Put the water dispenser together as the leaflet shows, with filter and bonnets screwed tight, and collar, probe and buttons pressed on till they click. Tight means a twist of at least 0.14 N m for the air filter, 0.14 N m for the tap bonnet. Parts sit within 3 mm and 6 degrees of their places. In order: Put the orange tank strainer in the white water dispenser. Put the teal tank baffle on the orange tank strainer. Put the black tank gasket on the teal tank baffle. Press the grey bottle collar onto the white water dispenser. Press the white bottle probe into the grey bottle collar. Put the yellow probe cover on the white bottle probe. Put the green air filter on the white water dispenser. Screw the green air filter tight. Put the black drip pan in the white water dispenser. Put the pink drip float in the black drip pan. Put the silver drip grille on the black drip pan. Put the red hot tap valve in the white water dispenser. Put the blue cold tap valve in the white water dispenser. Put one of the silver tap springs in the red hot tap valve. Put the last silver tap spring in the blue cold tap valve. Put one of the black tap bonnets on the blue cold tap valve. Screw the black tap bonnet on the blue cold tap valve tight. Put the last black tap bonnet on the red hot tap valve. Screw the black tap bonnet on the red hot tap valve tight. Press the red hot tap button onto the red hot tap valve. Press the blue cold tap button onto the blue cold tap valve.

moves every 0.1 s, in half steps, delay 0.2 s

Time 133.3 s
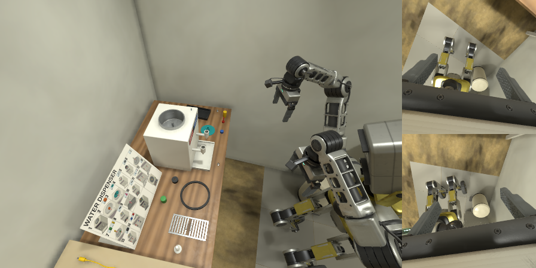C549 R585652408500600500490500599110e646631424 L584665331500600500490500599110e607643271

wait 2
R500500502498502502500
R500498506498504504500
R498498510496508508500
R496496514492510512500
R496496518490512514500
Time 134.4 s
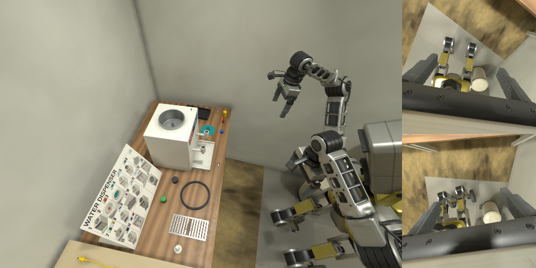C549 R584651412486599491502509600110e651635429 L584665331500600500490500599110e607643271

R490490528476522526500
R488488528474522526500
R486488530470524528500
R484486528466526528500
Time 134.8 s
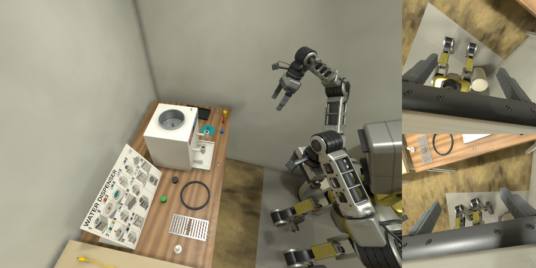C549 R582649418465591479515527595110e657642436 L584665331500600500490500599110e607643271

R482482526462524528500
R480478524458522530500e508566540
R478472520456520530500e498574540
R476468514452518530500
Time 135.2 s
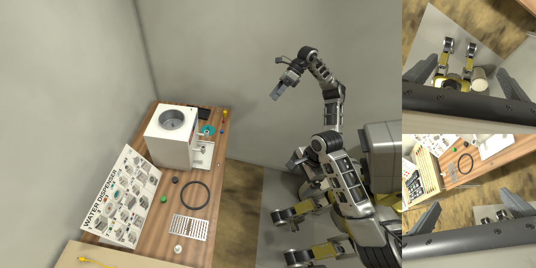C549 R578645424442573465523556579110e662653444 L584665331500600500490500599110e607643271

R476462508448514528500
R476456502446510528500
R478452494444504524500
R480454484444498518500e454562516
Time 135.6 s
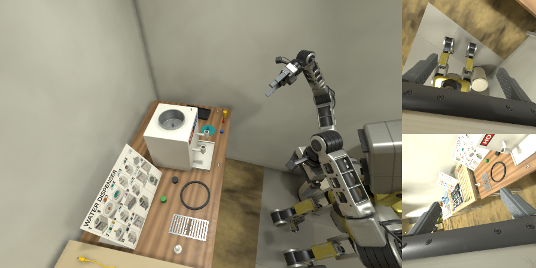C549 R573637427423542451515586549110e660669452 L584665331500600500490500599110e607643271

R482460474446490512500e444558512
R484464462448484506500e436550508
R486466448452478498500e430540500
R486476430458470490500e426528492
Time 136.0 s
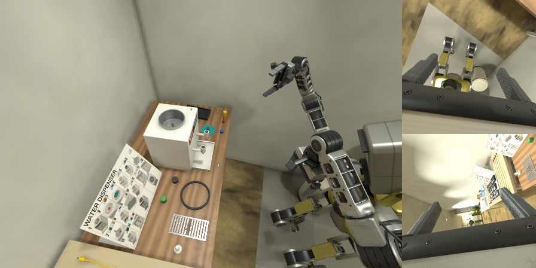C549 R569628423422508438504600509110e651683456 L584665331500600500490500599110e607643271

R486494414468462478500e428514488 Le500498498
R490520398484458466500e430502482
R496540386498454460500e432492480 Le502498500
R490556390508456460500e436484476
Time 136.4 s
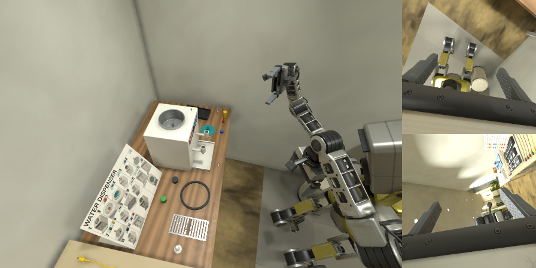C549 R566625407439497421517597483110e635690455 L584665331500600500490500599110e607643271

R480560398516462466500e436480472
R466566400524468474500e434474466
R458570402528472482500e432470460
R456574404532476488500e436468456
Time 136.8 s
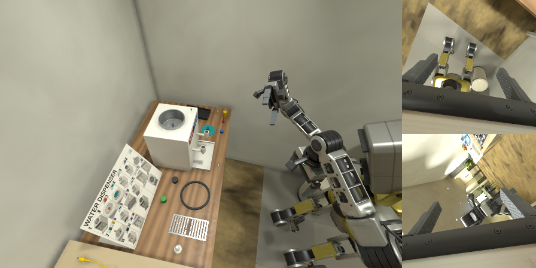C549 R562637382469518407547588501110e620687449 L584665331500600500490500599110e607643271

R462576406534478490500e444462454
R470576412536478492500e450460450
R476576420538480494500e456458448
R482576430538482496500e462456448
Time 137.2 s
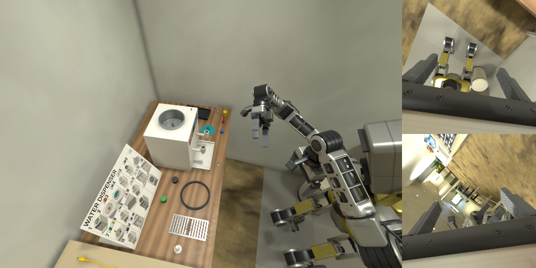C549 R553653361490543410552579532110e606679440 L584665331500600500490500599110e607643271

R486572442540484498500e470454448
R488570454540486498500e476454448
R490564464540488500500e482454448
R490558476540490502500e486456448
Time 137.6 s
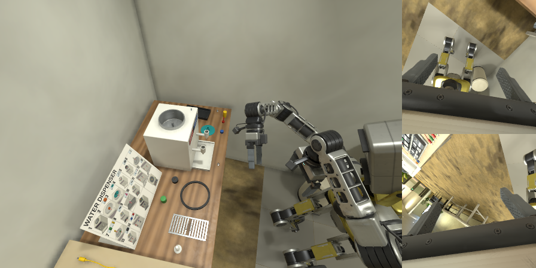C549 R550670346503568427548563561110e597670428 L584665331500600500490500599110e607643271

R490552486538492502500e492458450
R490546494536494502500e496460452
R488538502536496504500e498462454
R488530508534496506500e502464458
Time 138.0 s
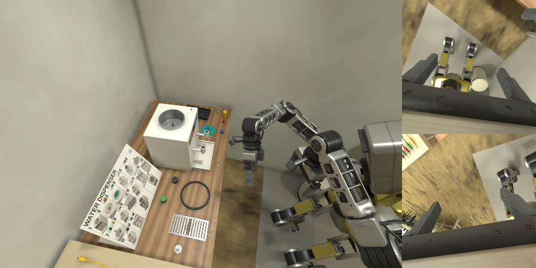C549 R547683341507587450542542580110e594660416 L584665331500600500490500599110e607643271

R488524514532498504500e504466460
R488518518528500504500e506470464
R490512516526498506500e506474466
R490506518524498504500e506478470
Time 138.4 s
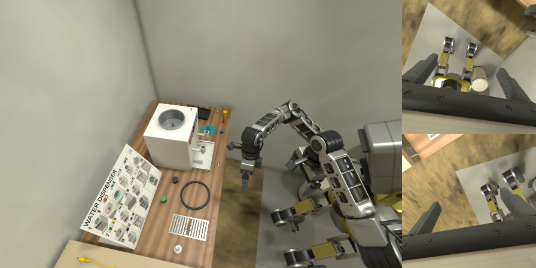C549 R545689344505596474539522589110e594652406 L584665331500600500490500600110e607643271

R490504518522500504500e506480472
R492502516518502504500e508482478
R494500514514502504500e508486482
R496498512512500502500e506490486
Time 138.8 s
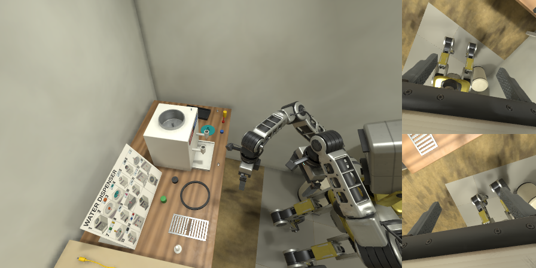C549 R542691348502600493539506592110e596646398 L584665331500600500490500599110e607643271

R498498508508500502500e504492488
R498498504506500502500
R498500502
hold
